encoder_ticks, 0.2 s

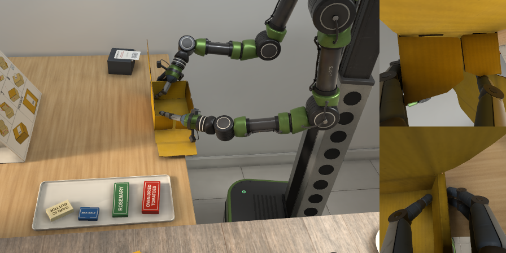R joints -2 6 87 49 -71 62, 614 -112 31, 56 12 -82, 17 -99 -3, 27, tips 0 -28 145, 12 16 147, -12 16 147. L joints -2 -16 93 109 -19 134, 508 65 59, 49 -80 -35, 87 43 25, 126, tips 0 75 145, 12 -74 146, -12 -74 147. Torso joints 721. Base. Camera 462 1388 1096, 0 -77 -64, -100 -4 5
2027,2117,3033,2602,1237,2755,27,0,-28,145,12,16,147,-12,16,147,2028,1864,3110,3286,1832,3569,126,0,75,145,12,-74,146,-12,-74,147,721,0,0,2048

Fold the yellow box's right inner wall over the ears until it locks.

2034,2120,3028,2618,1231,2752,0,0,-7,138,12,3,142,-12,2,141,2029,1868,3095,3256,1834,3613,117,0,67,148,12,-74,146,-12,-73,147,720,0,0,2048
